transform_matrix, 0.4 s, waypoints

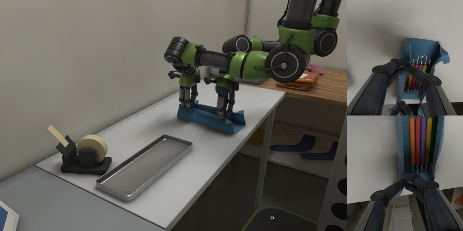R 299 173 64, 1 -6 -100, 6 -100 7, 0, tips 0 -5 147, 12 5 148, -12 5 147. L 441 181 64, 0 -6 -100, 6 -100 6, 0, tips 0 6 146, 12 -4 148, -12 -4 147. Base. Camera -139 1041 470, 56 -73 -39, -79 -61 1
right matrix: 0.998 0.056 0.008 0.299 0.057 -0.996 -0.065 0.173 0.004 0.065 -0.998 0.064; gripper: 0.000; thumb: 0.000 -0.005 0.147; index: 0.012 0.005 0.148; middle: -0.012 0.005 0.147
left matrix: 0.998 0.058 0.003 0.441 0.058 -0.996 -0.064 0.181 0.000 0.064 -0.998 0.064; gripper: 0.000; thumb: 0.000 0.006 0.146; index: 0.012 -0.004 0.148; middle: -0.012 -0.004 0.147
base: 0.000 0.000 0.000

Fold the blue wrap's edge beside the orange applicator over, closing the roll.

right matrix: 0.998 0.056 0.009 0.301 0.057 -0.995 -0.083 0.134 0.005 0.083 -0.997 0.041; thumb: 0.000 0.010 0.139; index: 0.012 -0.006 0.143; middle: -0.012 -0.004 0.143
left matrix: 0.998 0.057 0.005 0.444 0.057 -0.993 -0.106 0.142 -0.001 0.106 -0.994 0.041; thumb: 0.000 -0.007 0.140; index: 0.012 0.008 0.142; middle: -0.012 0.006 0.142
